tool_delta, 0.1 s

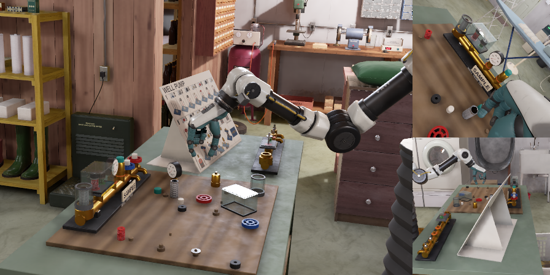R 9 450 1396, 0 100 0, -98 0 -18, 19, tips 15 23 125, 15 70 125, 6 43 74, -10 40 66, -21 39 60. Base. Camera 1482, 1 28 96, 100 -4 0

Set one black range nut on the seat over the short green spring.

R501501500t500499500i500500500m500500500r500500500l500500499 B515492550
